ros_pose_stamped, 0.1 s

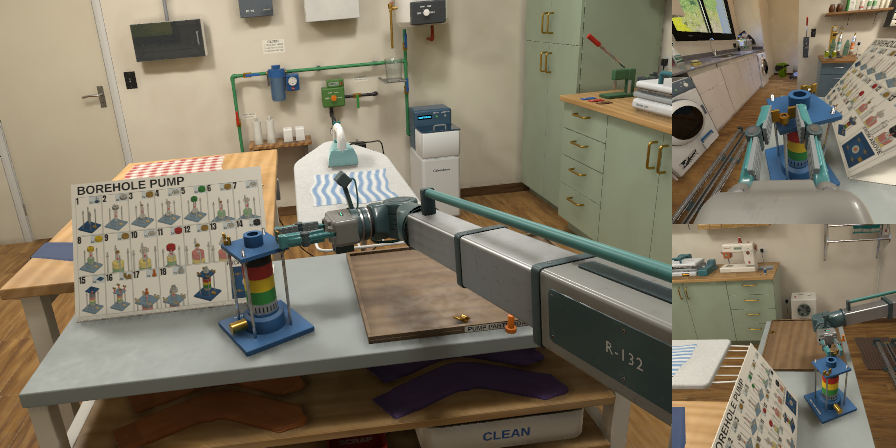R 793 394 197, -17 99 0, 99 17 0, 30. Camera -205 356 581, 94 -5 -35, -9 -99 -8
pose: {position: {x: 0.7934, y: 0.3945, z: 0.1971}, orientation: {x: -0.456, y: -0.540, z: -0.454, w: 0.542}}
gripper: {position: 0.0299}

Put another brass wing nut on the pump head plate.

pose: {position: {x: 0.7934, y: 0.3944, z: 0.1942}, orientation: {x: -0.456, y: -0.541, z: -0.454, w: 0.541}}
gripper: {position: 0.0223}
